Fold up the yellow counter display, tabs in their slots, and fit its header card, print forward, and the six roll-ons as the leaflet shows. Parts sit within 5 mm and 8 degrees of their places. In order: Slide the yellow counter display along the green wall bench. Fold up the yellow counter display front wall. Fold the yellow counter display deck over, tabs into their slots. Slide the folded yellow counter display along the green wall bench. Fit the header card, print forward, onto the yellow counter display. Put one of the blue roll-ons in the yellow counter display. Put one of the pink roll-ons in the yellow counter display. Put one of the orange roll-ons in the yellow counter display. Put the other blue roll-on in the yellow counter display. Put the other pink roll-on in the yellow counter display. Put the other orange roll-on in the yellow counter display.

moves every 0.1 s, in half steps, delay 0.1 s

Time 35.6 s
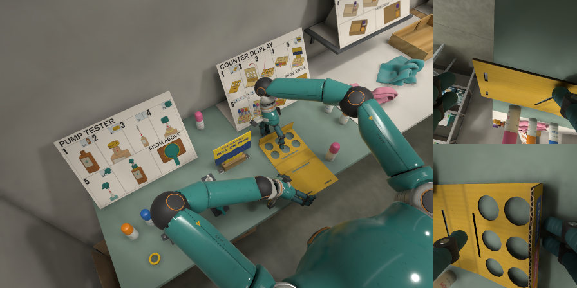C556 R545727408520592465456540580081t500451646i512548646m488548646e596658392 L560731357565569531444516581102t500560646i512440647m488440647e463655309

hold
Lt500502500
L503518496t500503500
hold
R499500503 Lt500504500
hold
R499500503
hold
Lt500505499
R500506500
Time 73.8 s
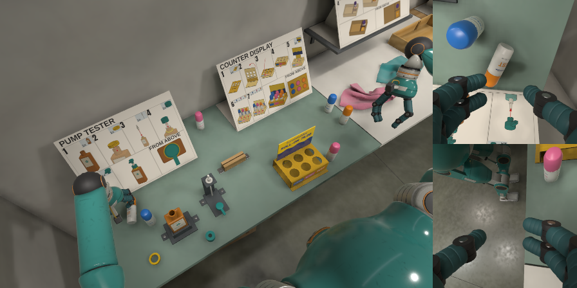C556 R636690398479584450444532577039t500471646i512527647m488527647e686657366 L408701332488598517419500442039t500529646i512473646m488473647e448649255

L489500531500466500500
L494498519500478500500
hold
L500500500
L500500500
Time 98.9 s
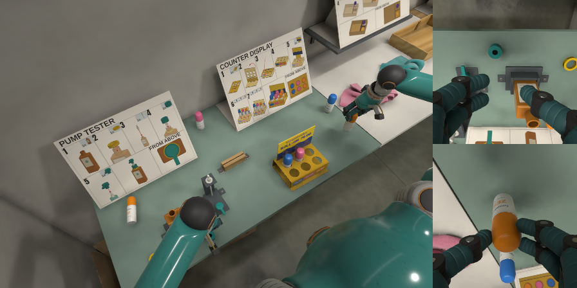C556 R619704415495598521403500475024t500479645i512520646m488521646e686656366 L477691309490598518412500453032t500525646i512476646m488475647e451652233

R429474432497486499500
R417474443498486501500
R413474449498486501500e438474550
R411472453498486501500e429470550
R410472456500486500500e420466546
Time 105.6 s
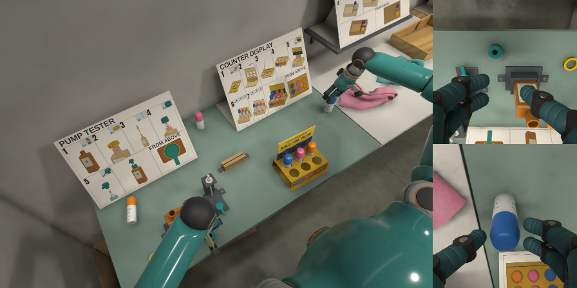C556 R611715452490598519413500451039t500471646i512527647m488527646e666658385 L477691309490598518412500453032t500525646i512476646m488475647e451652233

Rt500505500i500495500m500496500
Rt500505500i500495500m500496500
Rt500505500i500495500m500496500
Rt500501500i500499500m500496500
Rt500504498i500497499m500498499
Rt500510496i500493497m500495498
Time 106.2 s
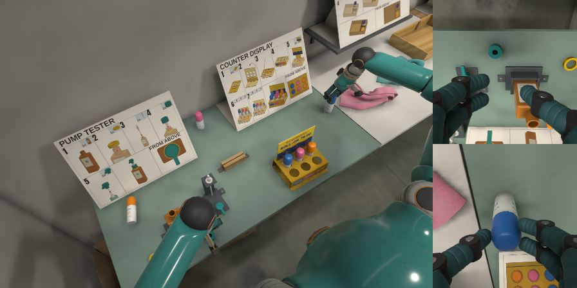C556 R611715452490598519413500451027t500478646i512522647m488522647e666658385 L477691309490598518412500453032t500525646i512476646m488475647e451652233

Rt500516494i500489496m500491497
Ri500488496m500490497
Rt500515495m500489497
Ri500487496
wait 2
R500484496
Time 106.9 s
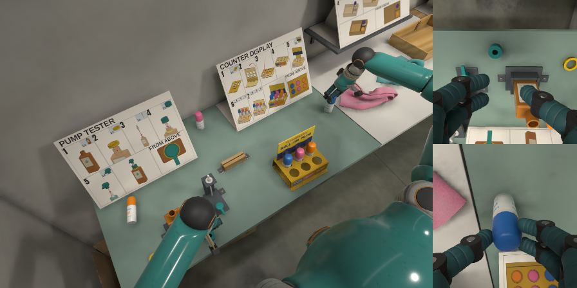C556 R611715452490598519413500451024t500480645i512521646m488521646e666658385 L477691309490598518412500453032t500525646i512476646m488475647e451652233

R500454491
R499436469
R498436437
R499442419t500513495i500488496m500490497
R500446411
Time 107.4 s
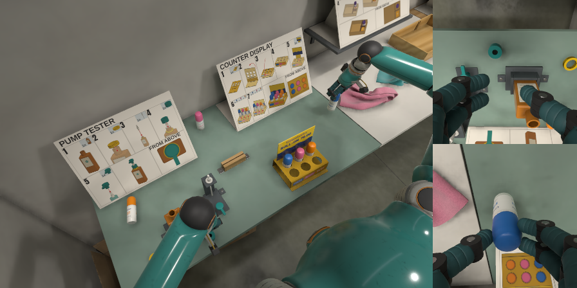C556 R611705447490598519413500451024t500480645i512521646m488521646e669655382 L477691309490598518412500453032t500525646i512476646m488475647e451652233

R499446410
R499446410
R499446410498502501500
R499446410
R492450411
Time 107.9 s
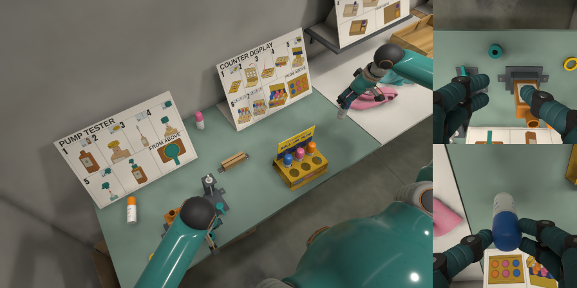C556 R610690423490598519413501451024t500480645i512521646m488521646e678653374 L477691309490598518412500453032t500525646i512476646m488475647e451652233

R482454412
R460464419e480478509
R435480431e458468523
R416492438
R410500444
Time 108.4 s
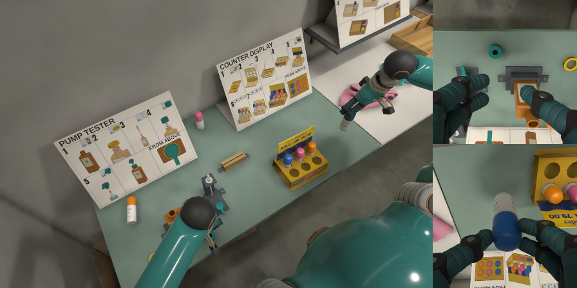C556 R601678398490598520412500452024t500480645i512521646m488521646e675648374 L477691309490598518412500453032t500525646i512476646m488475647e451652234

R410506447
R414512447498502501500
R417524443
R424536444e426480522
R428546443e425482518
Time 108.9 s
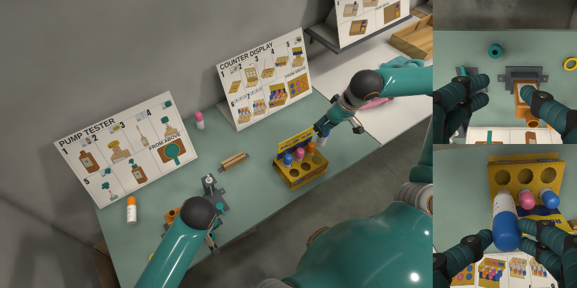C556 R577681384490598519412501453024t500480645i512521646m488521646e654641384 L477691309490598518412500453032t500525646i512476646m488475647e451652234

R433550443e419486514
R444554451
R459556466
R478544480498500501500
R493522492
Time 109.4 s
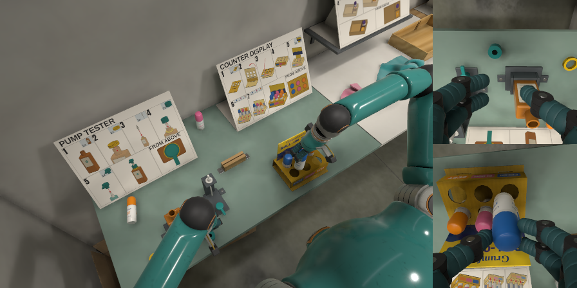C556 R561693371491598519412501453024t500480645i512521646m488521646e634638389 L477691309490598518412500453032t500525646i512476646m488475647e451652234

hold
hold
hold
R500510504499500503500
R498522505498500505500
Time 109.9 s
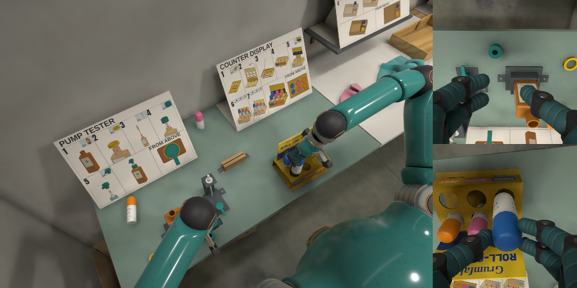C556 R559698370490598519412500453024t500480645i512521646m488521646e632639389 L477691309490598518412500453032t500525646i512476646m488475647e451652233

R500530504
R501534502
R500544500
R500552500e493516508
R500546500
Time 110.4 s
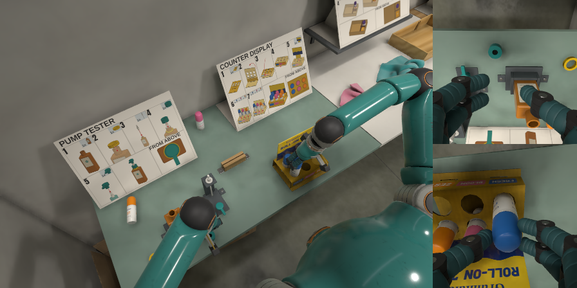C556 R559707370488598518412498453024t500480645i512521646m488521646e633644391 L477691309490598518412500453032t500525646i512476646m488475647e451652233

R500532500
R500516500
R500504500
hold
hold
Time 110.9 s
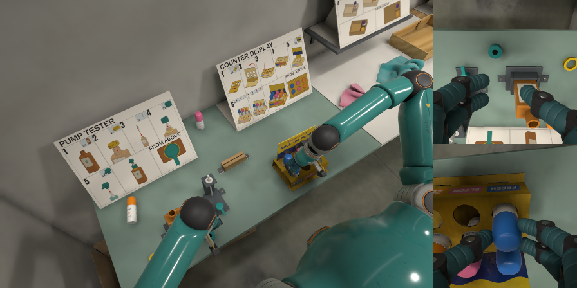C556 R559714371488598518412498453024t500480645i512521646m488521646e631646393 L477691309490598518412500453032t500525646i512476646m488475647e451652233

Rt500510497i500491498m500492498
Rt500503499i500497499m500497499
Rt500499500i500501500m500501500
Rt500498500i500502500m500502500
Rt500498500i500502500m500502500
hold
Rm500501500
hold
R499496498
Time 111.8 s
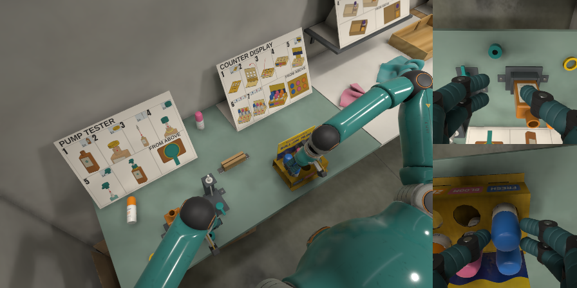C556 R559714371488598518412498453030t500476645i512524647m488524646e632646393 L477691309490598518412500453032t500525646i512476646m488475647e451652233

R503470496
R511444496
R541444508t500499500
R570456524
R586472533
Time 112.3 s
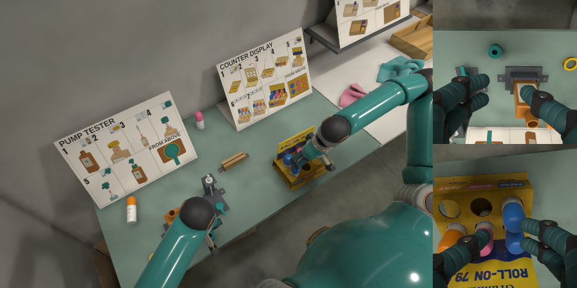C556 R565704371488598518412498453031t500476645i512524647m488524646e637643391 L477691309490598518412500453032t500525646i512476646m488475647e451652233

R591482537500500500500t500499500e616512462
R591484537
R591484537
R593486536
R593484538
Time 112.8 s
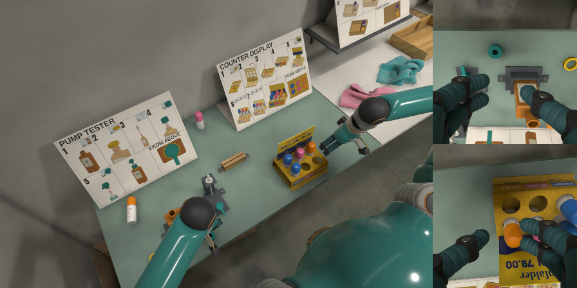C556 R590699381487598518412497453032t500475645i512524647m488524646e668648379 L477691309490598518412500453032t500525646i512476646m488475647e451652233

R592484539
R592484539502500499500
R591484537
R591484537
R591484537e540532444
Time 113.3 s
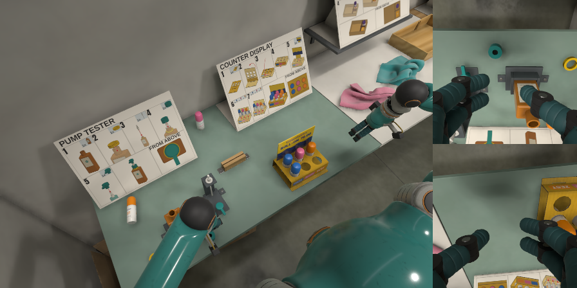C556 R616694390487597518412497453032t500475645i512524647m488524646e690657360 L477691309490598518412500453032t500525646i512476646m488475647e451652233

R591484537e532530451
R583486535e522522461
R567488527e514514472
R537494514
R512498505
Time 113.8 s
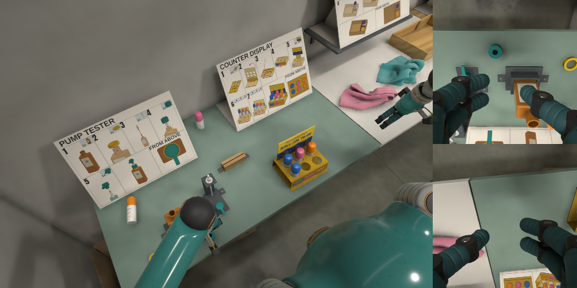C556 R637691398487597518412496453032t500475645i512524647m488524646e698664347 L477691309490598518412500453032t500525646i512476646m488475647e451652233

hold
hold
B501500500
B510501500
B524503500
B536504500
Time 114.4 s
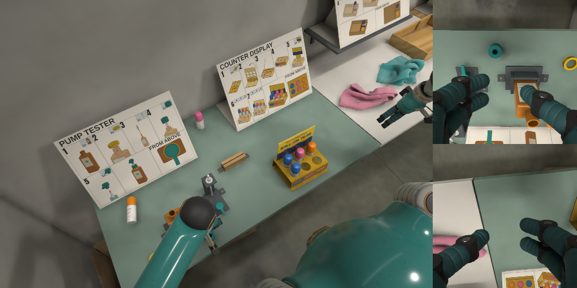C556 R638690399487597518412497453032t500475645i512524647m488524646e698664348 L477690309490598518412500453032t500525646i512476646m488475647e450652235

B539504500
B531503500
hold
hold
hold
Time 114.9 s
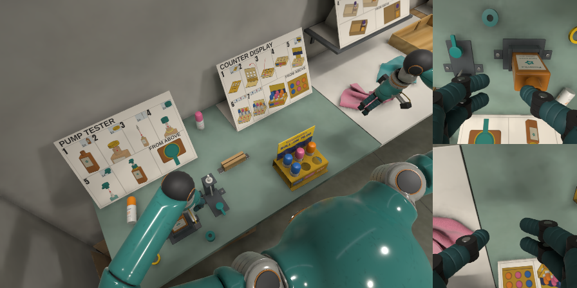C556 R626691414488598518412497453032t500475645i512524647m488524646e688664361 L466691324491598517412500453032t500525646i512476646m488475647e441652248

L503468501t500503500i500497500m500497499 B501500500
L501444515503500501500
L521452543504500503500t500503500
L545472566504500503500m500499500
L555488580505500504500
